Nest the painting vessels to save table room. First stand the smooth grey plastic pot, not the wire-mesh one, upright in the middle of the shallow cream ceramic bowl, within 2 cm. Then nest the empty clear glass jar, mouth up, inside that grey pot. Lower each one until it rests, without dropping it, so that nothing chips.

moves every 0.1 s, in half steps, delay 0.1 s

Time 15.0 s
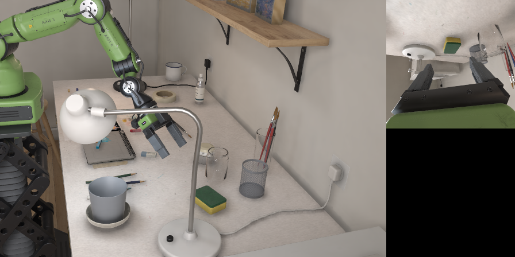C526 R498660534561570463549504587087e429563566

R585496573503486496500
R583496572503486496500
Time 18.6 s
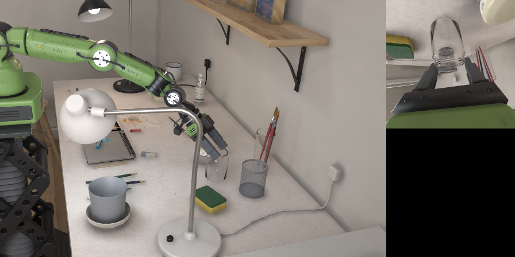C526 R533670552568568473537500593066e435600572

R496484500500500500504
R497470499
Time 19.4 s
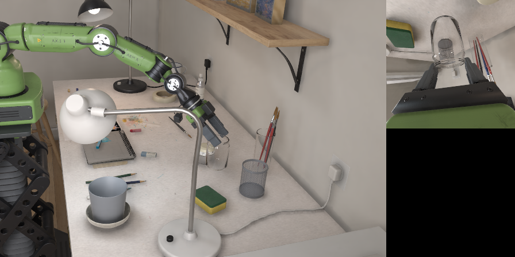C526 R532658553568568473537500593066e435588573

R497496499
hold
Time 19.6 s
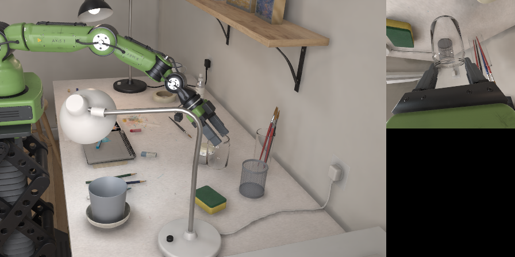C526 R532658553568568473537500593066e435588573

hold
R486492490499504498500
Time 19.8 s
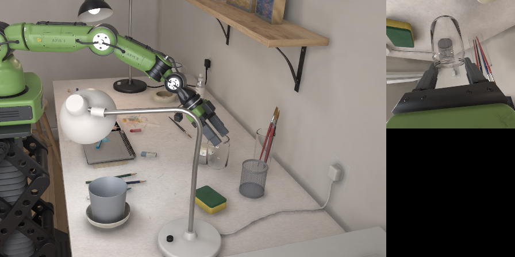C526 R532658553568568473537500593066e435587573

R473486478499510498500
R456478467497518499500
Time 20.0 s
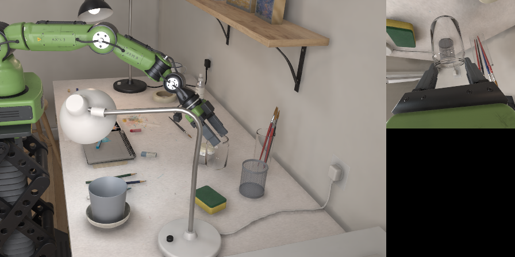C526 R531657551568568472538500592066e435586573

R440474455497526499500
R428470445496532497500
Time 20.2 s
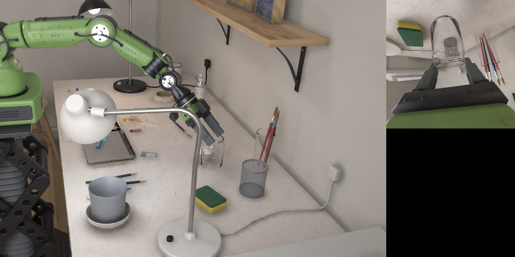C526 R526655547566567466545501589066e434581573

R420468438495536496500
R417466435494538497500
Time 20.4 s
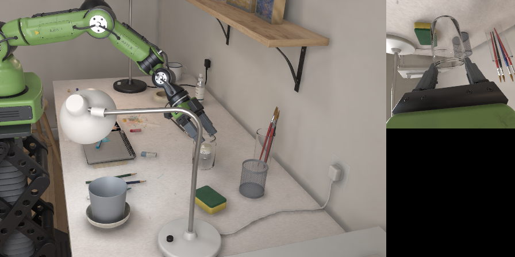C526 R518652541562566458555501583066e433574574

R415466436495538498500
R415466436495538498500
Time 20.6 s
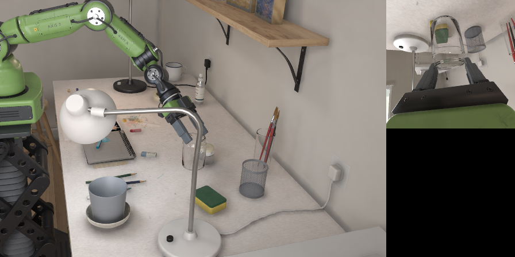C526 R509649535557564448566502575066e431569574

R415466436495538498500
R414468434494538497500
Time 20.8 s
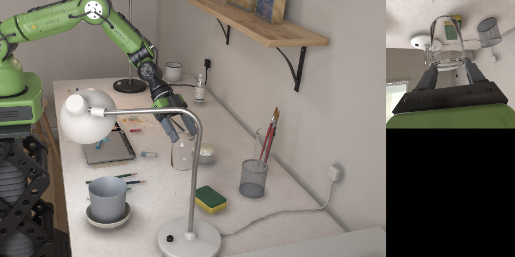C526 R501646528550563440575503566066e430564574

R412470435495538496500
R412472435496538497500
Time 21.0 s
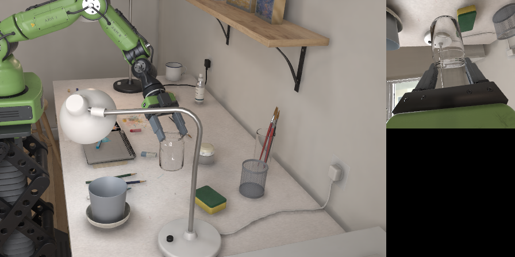C526 R492643522542561433583503555066e428561574

R410472436495538498500
R409476434494540497500
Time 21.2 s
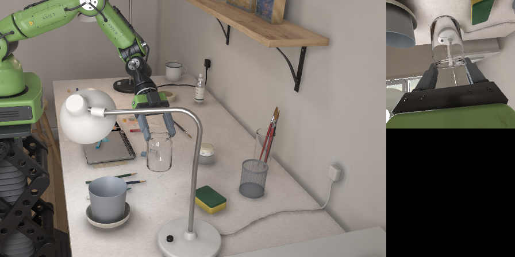C526 R483640515533560427590502543066e427558572

R409480434494540497500
R409488434495538498500
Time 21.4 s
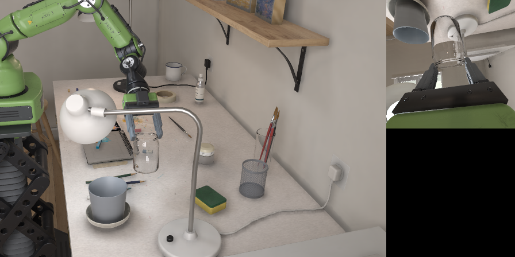C526 R474638509524558422595502530066e426556571

R409496437495536498500
R419500445496532497500
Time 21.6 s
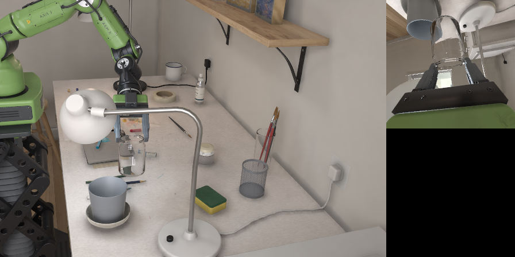C526 R464637502513557419599502517066e426556569

R431500455496528497500
R452500469496520497500
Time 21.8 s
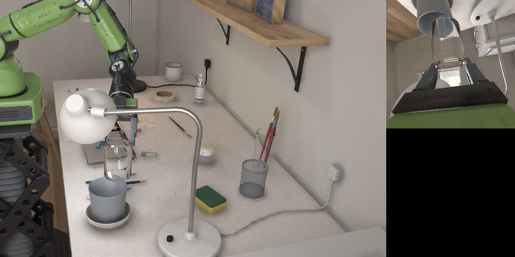C526 R456638496505555417600501506066e426556566

R467498481497512499500
R484498490500506500500
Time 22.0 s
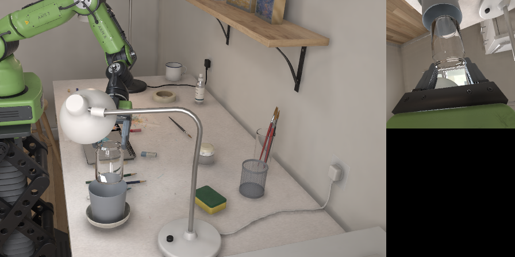C526 R452638494500554416600500500066e426556565

hold
hold
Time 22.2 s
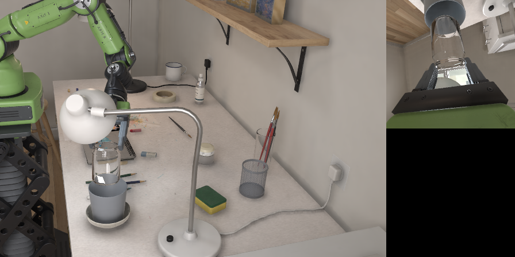C526 R451638493498555416600500498066e426556564

R498496501
R498498501
R496510497502500499500
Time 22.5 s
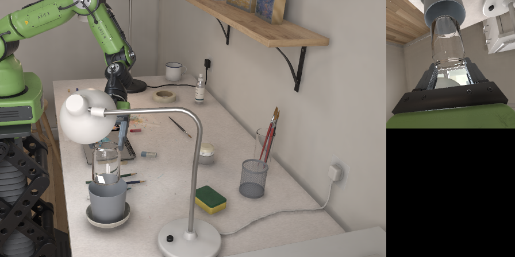C526 R451638493498555416600500498066e426556564

R497526495504500500500
R499542489511500499500
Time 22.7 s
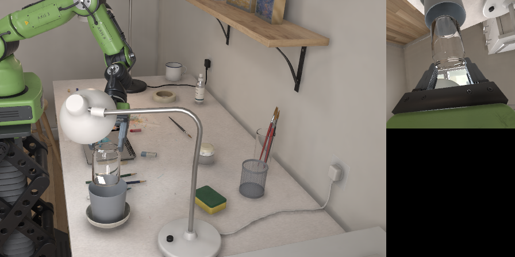C526 R450640492498555417600500498066e426557563

R498552488515500499500
R497558486518500500500
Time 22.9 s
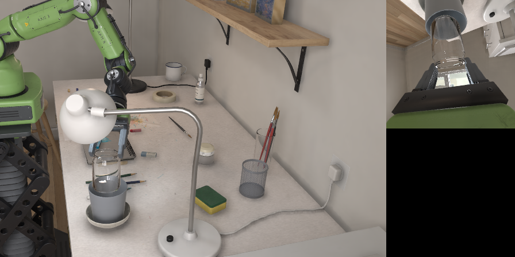C526 R451645491498559419600500498066e427559561

R497558486516500501500
R497552490512500501500
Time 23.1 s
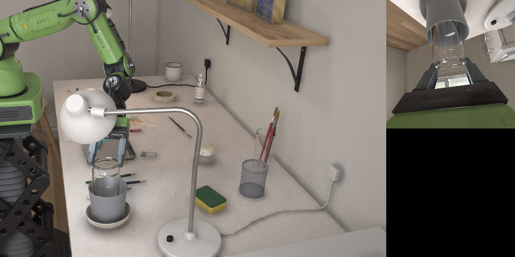C526 R450652490498564423600500497066e428561558

R499544494508500498500
R499538498
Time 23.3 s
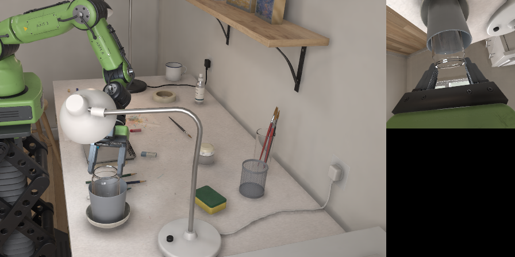C526 R450657489498567426600501497066e428564555

R497536499
R498530501
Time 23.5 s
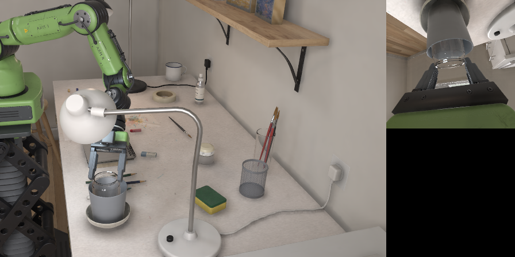C526 R450662488498568427600500497066e429567553

R498524501
R496514502
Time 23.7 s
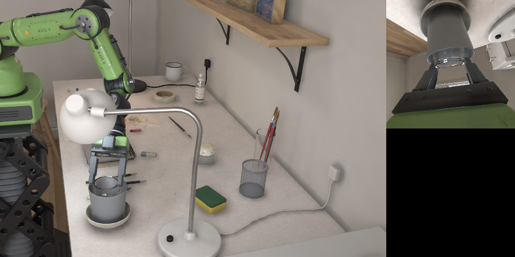C526 R451665488498568427600500497066e430571553

R498508501
R498506501e500508491
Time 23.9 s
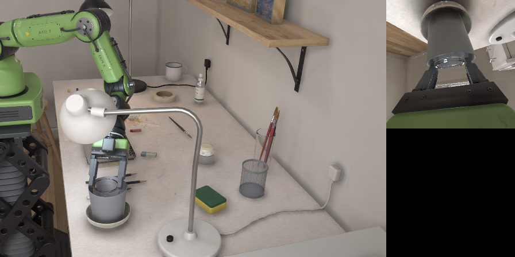C526 R451667488498568427600500497066e431572553

R497506499e499506489
R497502499e500504496
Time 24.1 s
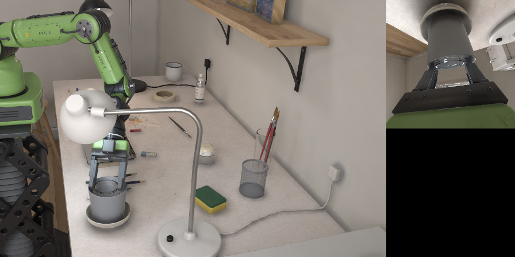C526 R451668488498568427600500497066e431573552

Re500500500
hold
hold
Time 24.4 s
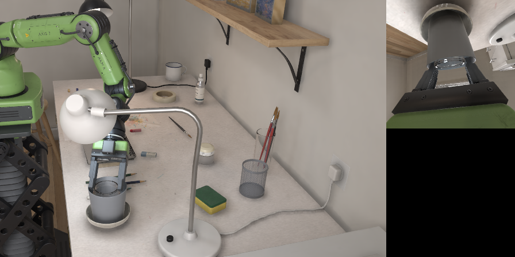C526 R451668488498568426600500497066e431574551

R498500501
R498502501
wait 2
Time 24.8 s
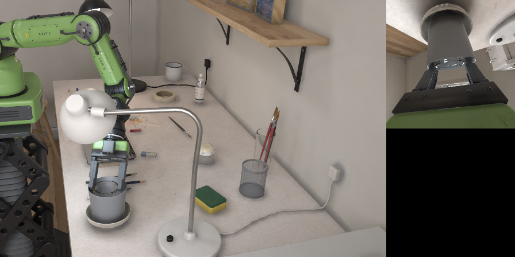C526 R451668488498568426600500497066e431574552

R497500499503500501500
R497500499503500501510
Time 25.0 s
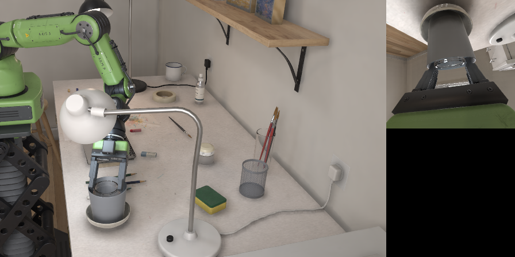C526 R451668488498568426600500497066e431574552

R497500499500500500505
R496500502500500500500
